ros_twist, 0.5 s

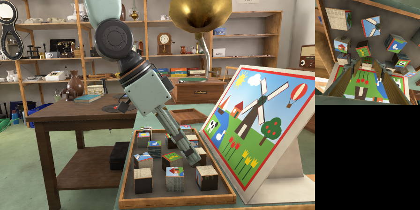R 852 -110 53, 53 5 -85, -9 100 0, 54. Camera 760 -625 307, 2 97 -24, 100 -3 -3

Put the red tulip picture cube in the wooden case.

twist: {linear: {x: 0.000, y: 0.000, z: 0.000}, angular: {x: 0.00, y: 0.00, z: 0.00}}
gripper: {position: 0.014}
